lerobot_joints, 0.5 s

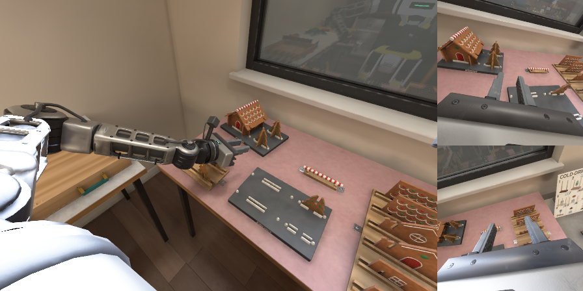R joints 70 42 -57 126 -148 109 71, 499 -201 359, 76 -23 -61, -26 -96 5, 61. L joints 55 63 -89 111 -25 -26 -81, 526 201 162, 85 -39 -35, -42 -91 0, 28. Torso joints 465. Base. Camera 112 42 564, 63 38 -68, 51 -86 0
{"right_j1.pos": 70.2, "right_j2.pos": 41.6, "right_j3.pos": -57.2, "right_j4.pos": 125.5, "right_j5.pos": -147.8, "right_j6.pos": 109.3, "right_j7.pos": 70.6, "right_grip.pos": 55, "left_j1.pos": 54.7, "left_j2.pos": 63.5, "left_j3.pos": -88.6, "left_j4.pos": 110.6, "left_j5.pos": -24.8, "left_j6.pos": -25.7, "left_j7.pos": -81.5, "left_grip.pos": 26, "t1.pos": 464.7, "forward.pos": 0.0, "left.pos": 0.0, "turn_left.pos": 0.0}

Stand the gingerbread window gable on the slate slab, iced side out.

{"right_j1.pos": 79.5, "right_j2.pos": 37.2, "right_j3.pos": -75.0, "right_j4.pos": 112.2, "right_j5.pos": -146.6, "right_j6.pos": 114.2, "right_j7.pos": 91.6, "right_grip.pos": 46, "left_j1.pos": 64.2, "left_j2.pos": 67.0, "left_j3.pos": -94.2, "left_j4.pos": 116.1, "left_j5.pos": 2.6, "left_j6.pos": -44.7, "left_j7.pos": -92.7, "left_grip.pos": 26, "t1.pos": 465.7, "forward.pos": 0.0, "left.pos": 0.0, "turn_left.pos": 0.0}
